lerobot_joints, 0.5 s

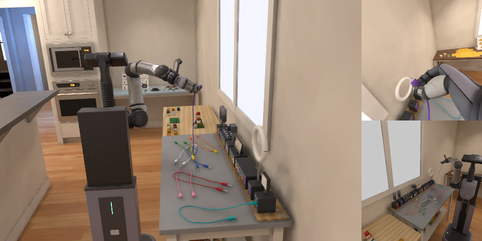R joints 157 -8 -144 117 -136 23 -147, -172 -473 1330, 1 -89 -46, -100 -1 0, 7, tips 14 30 104, 15 51 106, 3 49 104, -10 43 101. Torso joints 748. Base. Camera -1513 -333 1582, 96 -4 -29, -5 -100 -4
{"j1.pos": 156.7, "j2.pos": -8.3, "j3.pos": -144.2, "j4.pos": 116.6, "j5.pos": -136.5, "j6.pos": 23.2, "j7.pos": -146.6, "grip.pos": 9, "thumb_x.pos": 14.5, "thumb_y.pos": 30.3, "thumb_z.pos": 103.9, "index_x.pos": 14.7, "index_y.pos": 51.1, "index_z.pos": 105.6, "middle_x.pos": 2.8, "middle_y.pos": 49.4, "middle_z.pos": 104.5, "ring_x.pos": -10.0, "ring_y.pos": 43.5, "ring_z.pos": 100.9, "t1.pos": 747.9, "forward.pos": 0.0, "left.pos": 0.0, "turn_left.pos": 0.0}

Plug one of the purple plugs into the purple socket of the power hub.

{"j1.pos": 156.9, "j2.pos": -8.4, "j3.pos": -144.3, "j4.pos": 116.5, "j5.pos": -136.5, "j6.pos": 23.2, "j7.pos": -146.7, "grip.pos": 0, "thumb_x.pos": 16.3, "thumb_y.pos": 56.7, "thumb_z.pos": 91.2, "index_x.pos": 16.7, "index_y.pos": 32.1, "index_z.pos": 97.6, "middle_x.pos": 4.2, "middle_y.pos": 41.7, "middle_z.pos": 101.8, "ring_x.pos": -9.9, "ring_y.pos": 41.9, "ring_z.pos": 100.4, "t1.pos": 747.9, "forward.pos": -77.0, "left.pos": 0.0, "turn_left.pos": 0.0}
